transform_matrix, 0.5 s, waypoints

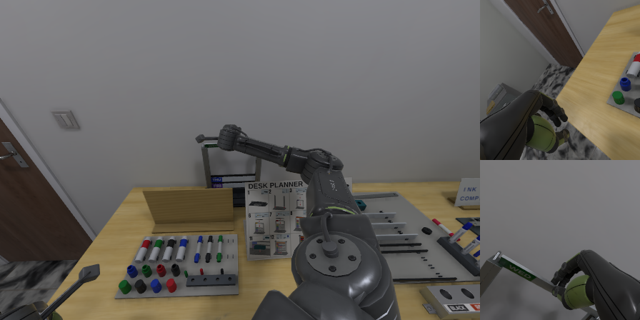R 560 -602 331, 34 -44 -83, 51 -66 56, 0, tips 14 39 124, 24 51 125, 6 53 124, -10 43 56, -22 42 51. L 465 78 157, 0 1 -100, -97 -23 0, 11, tips 15 -34 124, 24 -60 125, 6 -59 125, -10 -40 66, -21 -39 60. Base. Head -52 32. Camera 79 -73 677, 53 -67 -53, -79 -62 0
right matrix: 0.794 0.507 0.336 0.560 0.608 -0.659 -0.443 -0.602 -0.003 0.556 -0.831 0.331; gripper: 0.000; thumb: 0.014 0.039 0.124; index: 0.024 0.051 0.125; middle: 0.006 0.053 0.124; ring: -0.010 0.043 0.056; little: -0.022 0.042 0.051
left matrix: 0.234 -0.972 -0.001 0.465 -0.972 -0.234 0.010 0.078 -0.009 -0.001 -1.000 0.157; gripper: 0.011; thumb: 0.015 -0.034 0.124; index: 0.024 -0.060 0.125; middle: 0.006 -0.059 0.125; ring: -0.010 -0.040 0.066; little: -0.021 -0.039 0.060
base: 0.000 0.000 0.000
head: -0.903 0.552

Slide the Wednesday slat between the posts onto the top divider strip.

right matrix: 0.795 0.526 0.301 0.560 0.606 -0.706 -0.367 -0.606 0.020 0.474 -0.880 0.327; thumb: 0.024 0.085 0.093; index: 0.015 0.022 0.106; middle: 0.004 0.028 0.106
left matrix: 0.246 -0.969 0.002 0.466 -0.969 -0.246 0.003 0.079 -0.002 -0.003 -1.000 0.157; gripper: 0.010; middle: 0.006 -0.057 0.124; little: -0.021 -0.039 0.059
